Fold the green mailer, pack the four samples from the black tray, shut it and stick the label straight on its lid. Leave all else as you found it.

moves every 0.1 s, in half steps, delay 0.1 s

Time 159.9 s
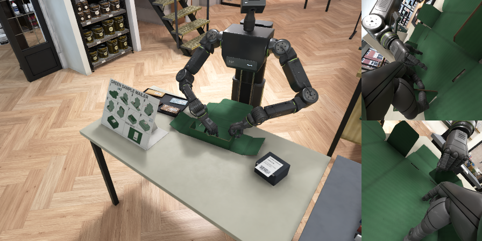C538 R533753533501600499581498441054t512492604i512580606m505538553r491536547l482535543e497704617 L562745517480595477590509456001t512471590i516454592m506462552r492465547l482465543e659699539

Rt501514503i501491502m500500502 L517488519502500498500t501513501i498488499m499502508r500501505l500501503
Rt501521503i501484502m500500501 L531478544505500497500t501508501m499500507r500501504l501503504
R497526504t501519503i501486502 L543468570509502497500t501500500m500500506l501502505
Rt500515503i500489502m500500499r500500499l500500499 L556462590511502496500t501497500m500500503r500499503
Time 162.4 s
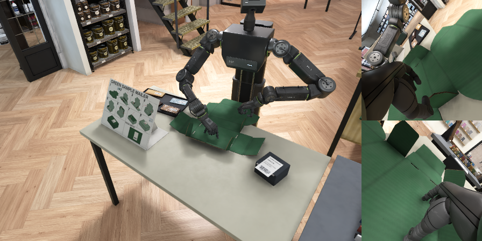C538 R533753533501600499581499441054t512493604i512580606m505538553r492536547l482536543e497704617 L582732547484598488590509457015t514480591i514441591m505464562r492466555l482467550e682688545

Rt501514503i501491502 L498504498t500497500i500503500
L498514498t500498499i500502499
L500526498t500494498i501506498m500500498r500500498l500499499
Rt500517503i500487502 L501544496t500497500i500504501m500500501r500500501l500500501
Rt501520503i501484502 L503554496i500504501m500500501r500500501l500500501
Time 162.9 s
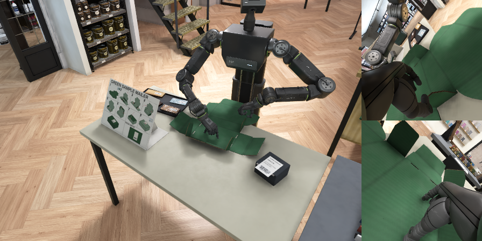C538 R533753533501600499581498441053t512493604i512581606m505538553r492536547l482536543e497704617 L582734547484598488590509456010t514477590i515444590m505464561r492466554l482467549e682688546

Rt501521503i501483502 L501550496t500499501i500504501r500500501
Ri501484502 L498536498t500498500i500505500
Rt501518503i501486502 Lt500497500i500505500
Rt500514503i500489502 L496510499t500497500i500505500
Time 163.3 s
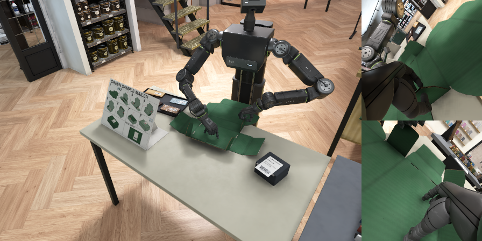C538 R533753533501600499581499441053t512494604i512581606m505538553r492536547l482536543e497704617 L582741547484598488590509456005t514474591i515449592m505464562r492466556l482467550e681691547

Rt500512502i500492501 L496504499t500497500i500505500
Rt500510502i500493501 Li501505500
Rt501512502i501491501 L496500499t500502500i501505500
Rt501515503i501490502 L492498497502502498500t501497498i501504497m500500499l501500499
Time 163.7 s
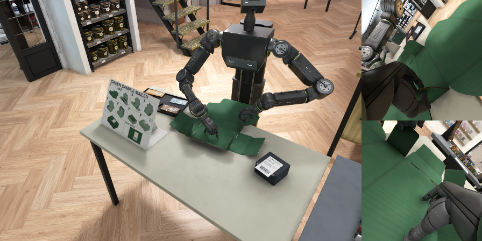C538 R533753533501600499581499441054t512493604i512580606m505538553r492536547l482536543e497704617 L582742547484598488590509456000t514472591i516454592m505464562r492466556l482467550e681691547

Rt501513502i501493501 L484492487505502497500t502490495i502508494m500500498r500500497l501500498
Rt500510502i500496501 L477486478507502495500t502482491i503513490m500500497
Rt500509502i500497501 L469480464511500496500t502483491i503512492m500500497l501500498
Rt500507502i500498501m500500501r500499501l500499501 L465480456513500494500r500500498l501500498
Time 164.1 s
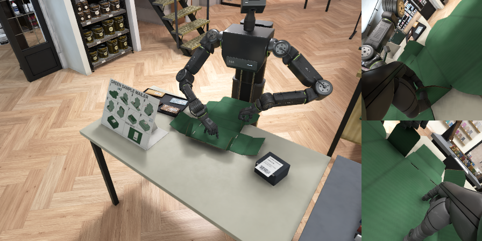C538 R533753533501600499581499441054t512492604i512580606m505538553r492536547l482536543e497704617 L580741546486599490589508456000t515470590i516458590m505463560r492466553l483467549e679692546

Rt501506501i501499500m500500502r500499502l501499502 L460484447513500494500m500500497r500500498
Rt501504501i501500500m500499503r500499503l501499503 L459490442513502494500i503513491r500500498l500500498
Rt501505501i501498500m500499503 L459500440513502494500m500500497r500500498l500500498
Rt501505501i501499500r500499502l500499502 L460508438513502494500
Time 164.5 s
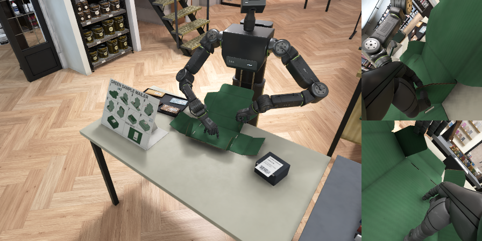C538 R533753534501600499581499441054t512493604i512582606m505537555r492535549l482534545e497704617 L575738539489599497589509456000t516470590i516458590m505463557r492466551l483467546e672694542

Rt501504501i501500500m500500502 L461516441513502492500m500500497r500500498l500500498
Rt501503501m500500502r500499502l500499501 L465524443513500492500
Ri501501500m500500502l500500501 L469526452511500494500
Rm500500502r500500502l500500502 L478524464509500495500i503513489m500499498r500499498l500499499
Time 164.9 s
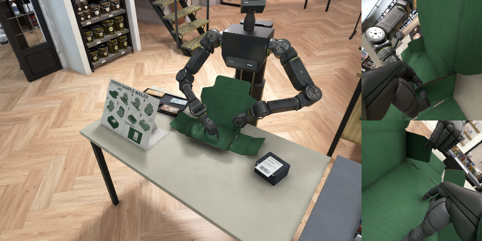C538 R533753534501600499581499441054t512493604i512582606m505537558r492534552l482533547e497704617 L570740531493600505589508456000t516470590i516458591m505463554r492466549l482467544e663696539

Rt500502501m500500502 L486516477
hold
Rr500500501
Ri500501500m500500501
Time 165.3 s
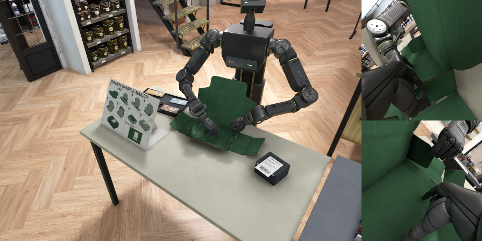C538 R533753533501600499581498441054t512493604i512583605m505536560r492534553l482533548e497704617 L568742528495600508589508456000t516470590i516458591m505462553r492465548l482466543e658697538

Rl501500501 Lt501485492i503514489r499499499l500499499
Rr500500501
R497524504 L497504495
R497512504t501501500i501503499m500500501 L495506493
R493496505t501498500i501505499r500500501 L493508491502500500500
R489466506t501497499i501506498m500500501l500500501 L492512488504500499500
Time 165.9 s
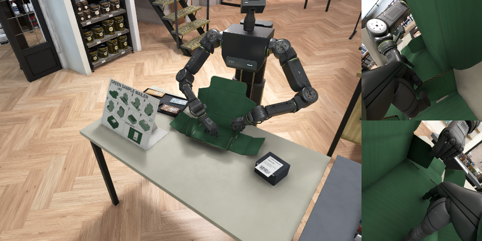C538 R533753534501600499581499441055t512493604i512583606m505536561r492534554l483533549e496704617 L568742527495600508589508456000t515470590i516458591m505462553r491465547l482465543e658697538

R484434510t501496499m500500501 L490514488
R478406510496500497500i500503499 L492518488505500497500
R467398513495502493500 L493518491
R448406509489502482500 L493516491502500498500
